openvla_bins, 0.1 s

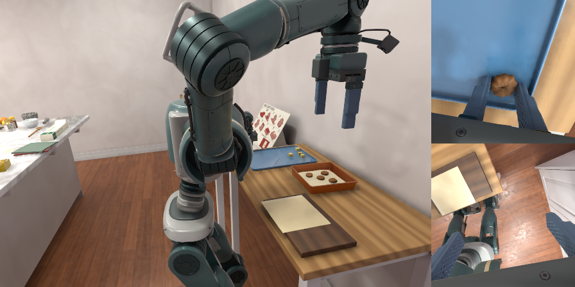R 244 -60 523, 5 94 33, 5 33 -94, 110. L 182 52 1459, 5 94 34, -99 10 -13, 33. Base. Camera 563, -5 -94 -33

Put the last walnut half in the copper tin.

128 128 128 128 128 128 255 128 116 123 128 128 128 73 128 128 128
